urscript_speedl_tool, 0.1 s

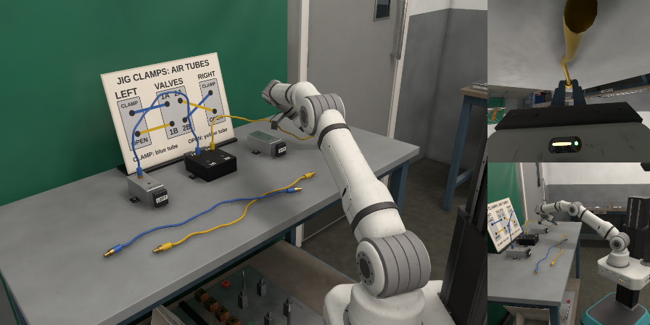R 252 552 1357, 73 69 -3, 5 -1 100, 13. Base. Camera 598, -1 43 90, 100 3 0

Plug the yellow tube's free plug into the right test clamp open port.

speedl(in_tool([-0.023, -0.011, -0.138, 0.02, 1.23, -0.08]), a=5)
rq_move(255)
set_base([0.000, 0.000, 0.00])
